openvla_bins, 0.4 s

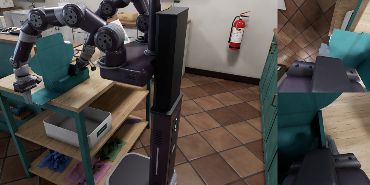R -404 -138 1434, -46 57 68, 42 -54 73, 29. L -584 48 1129, -1 90 44, 43 -39 81, 0. Base. Camera 602, 0 -87 -49

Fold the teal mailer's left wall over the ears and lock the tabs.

128 128 128 128 128 128 78 133 128 139 128 128 128 1 128 128 128
